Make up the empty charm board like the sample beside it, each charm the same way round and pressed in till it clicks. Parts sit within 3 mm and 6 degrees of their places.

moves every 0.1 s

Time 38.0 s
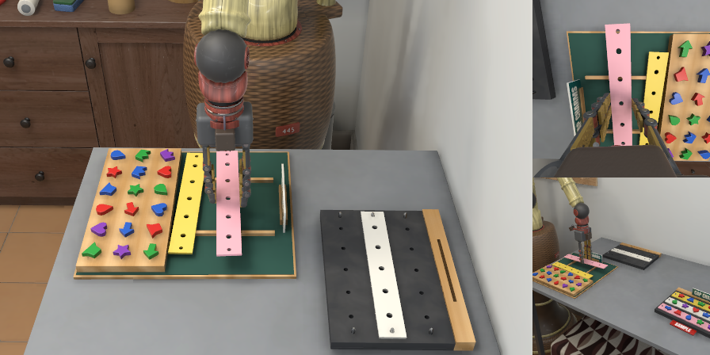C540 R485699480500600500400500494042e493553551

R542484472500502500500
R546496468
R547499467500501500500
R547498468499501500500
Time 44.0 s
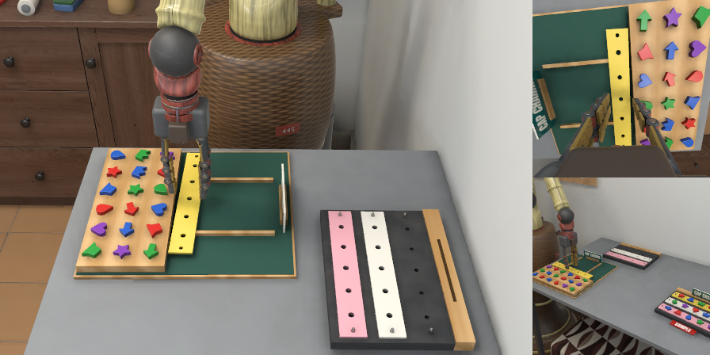C540 R465702489500600500400500503046e483553554

R506505500
R509509501
R507510501
R504507501
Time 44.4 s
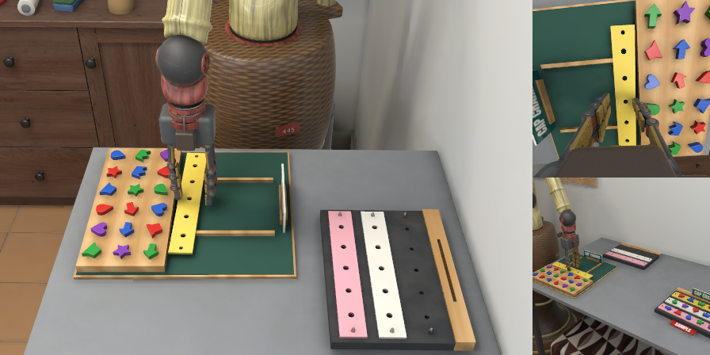C540 R468706489500600500400500503046e484555552

R504503501
R507500501
R509500502
R508499502
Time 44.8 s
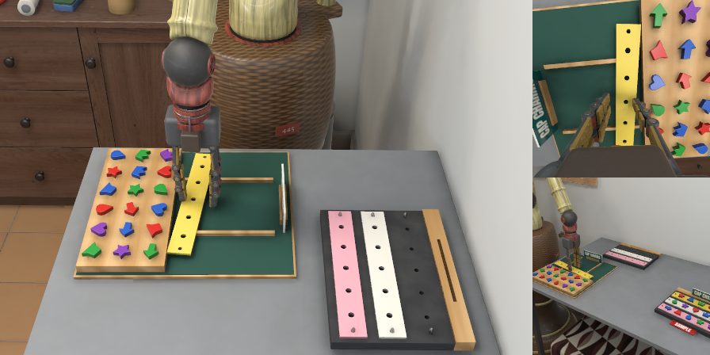C540 R470706489500600500400500503046e485555552

R505496502
R500494502
R494494502
R491496502
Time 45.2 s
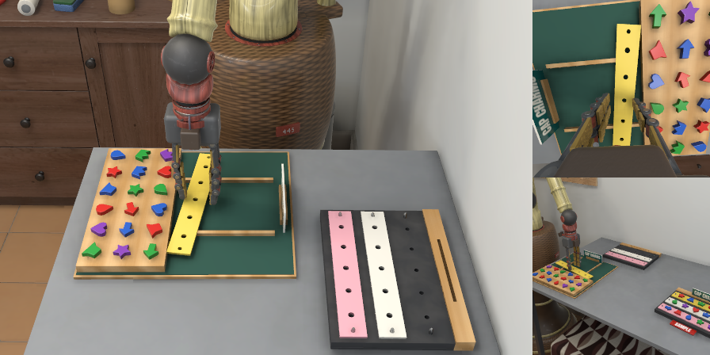C540 R469705489500600500400500503046e485554552

hold
hold
hold
R500498501
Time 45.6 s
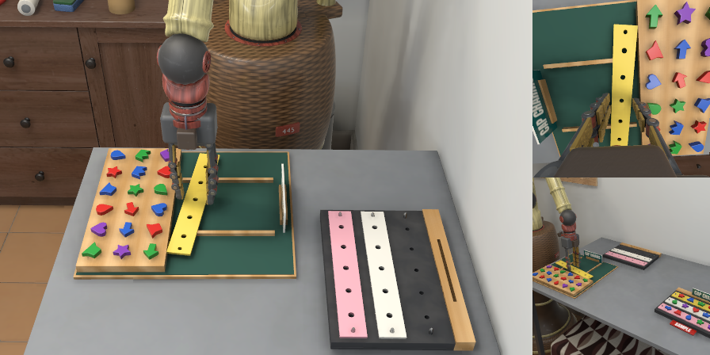C540 R469705489500600500400500503046e484554552

hold
hold
hold
R500503500500505500500
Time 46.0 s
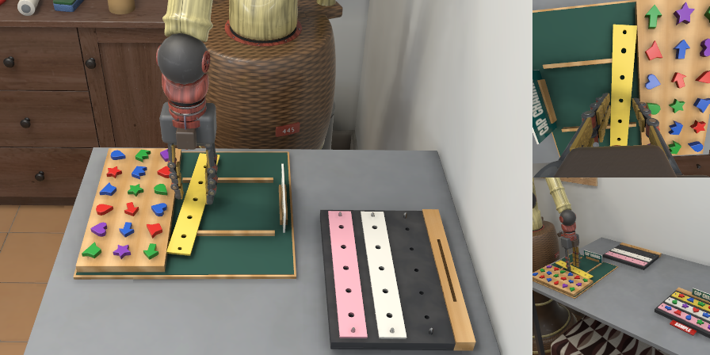C540 R468705489500600500400500504046e484554552

R500507500500510500500
R500506500500508500500
hold
hold
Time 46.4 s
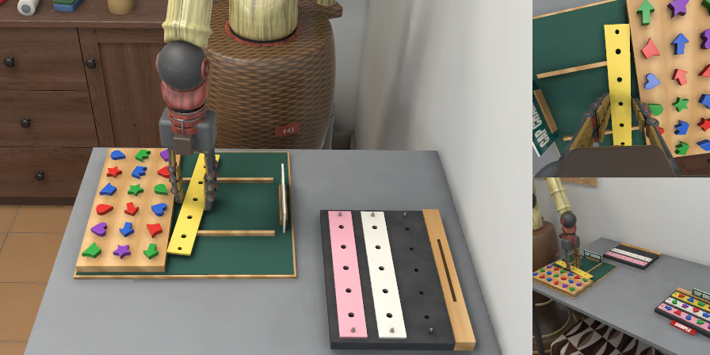C540 R468707489500600500401500513046e483556551

hold
hold
hold
R501499501
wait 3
R501498502500500500492
hold
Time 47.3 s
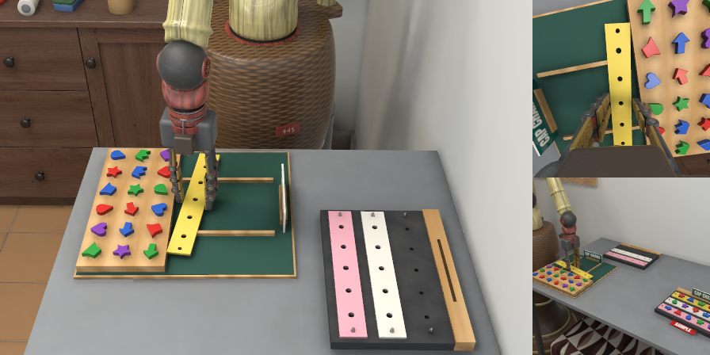C540 R468707489500600500401500513046e483556551

hold
hold
hold
hold
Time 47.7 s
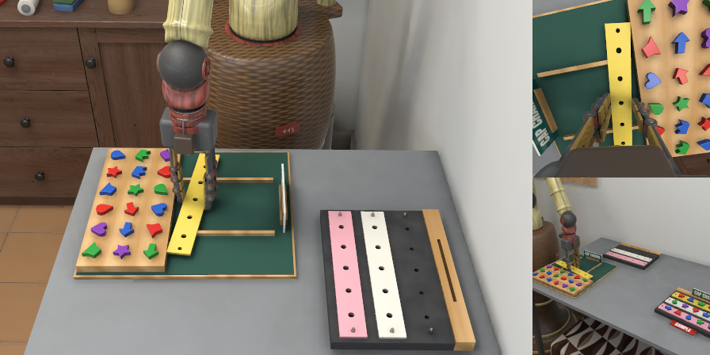C540 R468707489500600500401500513042e484556551

hold
hold
R501497501
R501496501
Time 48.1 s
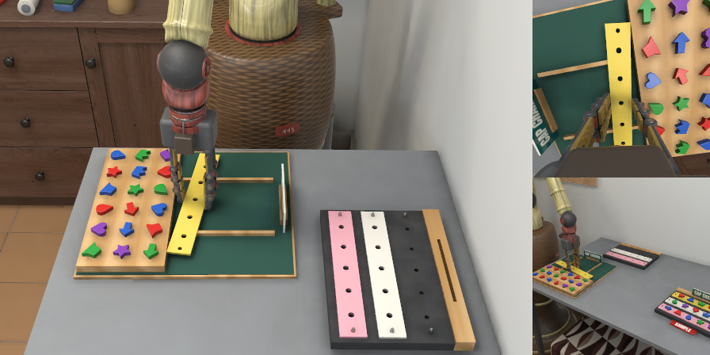C540 R468707489500600500401500513042e484556551

R501489501
R501479501
R508469497
R520463491500499500500
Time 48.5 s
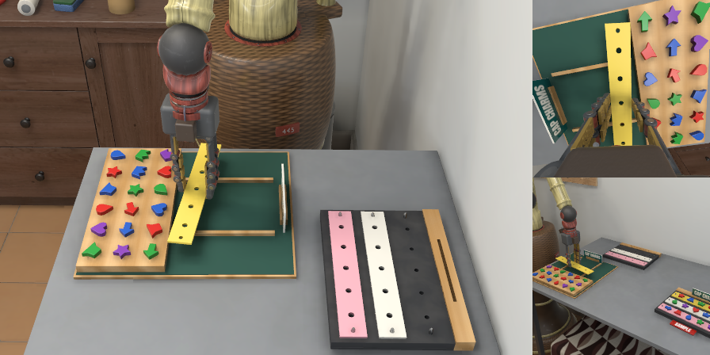C540 R470698488500600500401500513042e485552555

R534468485
R544481480500498500500
R549494478500498500500
R551499477
